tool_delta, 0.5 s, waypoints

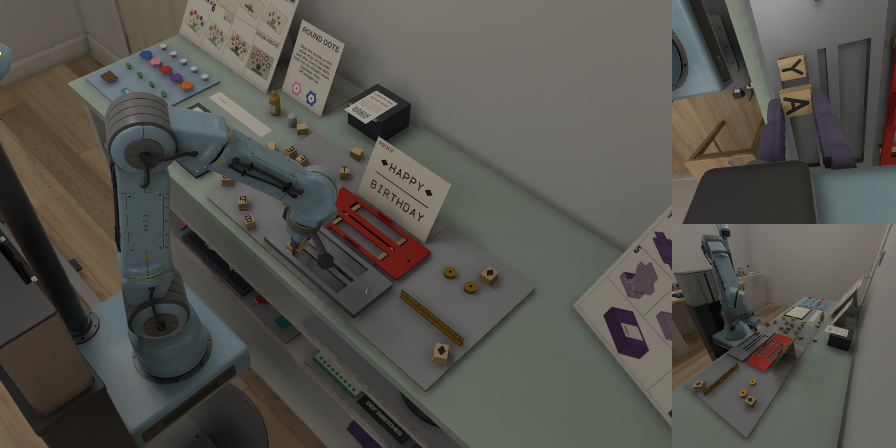R -78 1011 867, -20 95 22, 73 0 68, 23. Camera 1087, 0 74 67, 100 0 0

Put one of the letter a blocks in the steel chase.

R490501513508512503490
